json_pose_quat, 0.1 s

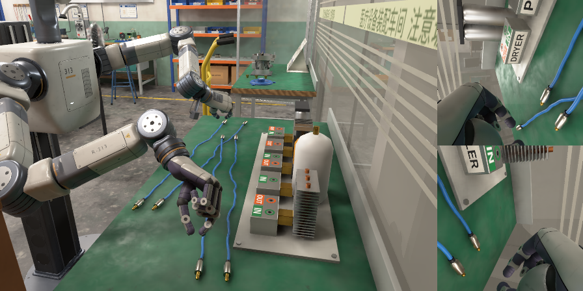R 660 -454 898, 7 -70 -71, 99 11 0, 1, tips 16 33 122, 17 55 123, 6 44 73, -9 40 65, -21 39 59. L 559 246 896, -12 69 -71, -99 -16 0, 9, tips 15 -29 123, 16 -63 125, 6 -43 74, -10 -40 66, -21 -39 59. Base. Camera 808 -936 1278, -20 90 -38, 98 22 0
{"right": {"position": [0.660, -0.454, 0.898], "rotation": [0.284, 0.616, 0.688, -0.257], "gripper": 0.001, "thumb": [0.016, 0.033, 0.122], "index": [0.017, 0.055, 0.123], "middle": [0.006, 0.044, 0.073], "ring": [-0.009, 0.040, 0.065], "little": [-0.021, 0.039, 0.059]}, "left": {"position": [0.559, 0.246, 0.896], "rotation": [0.245, -0.705, 0.599, 0.292], "gripper": 0.009, "thumb": [0.015, -0.029, 0.123], "index": [0.016, -0.063, 0.125], "middle": [0.006, -0.043, 0.074], "ring": [-0.010, -0.040, 0.066], "little": [-0.021, -0.039, 0.059]}, "base": [0.000, 0.000, 0.000]}

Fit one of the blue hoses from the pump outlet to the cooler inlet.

{"right": {"position": [0.660, -0.454, 0.890], "gripper": 0.012, "thumb": [0.015, 0.027, 0.124], "index": [0.015, 0.066, 0.125], "middle": [0.006, 0.044, 0.074], "ring": [-0.010, 0.040, 0.066], "little": [-0.021, 0.039, 0.060]}, "left": {"position": [0.559, 0.246, 0.889], "gripper": 0.008, "thumb": [0.015, -0.027, 0.124], "index": [0.016, -0.067, 0.126], "middle": [0.006, -0.043, 0.075], "ring": [-0.010, -0.040, 0.067], "little": [-0.021, -0.039, 0.060]}}
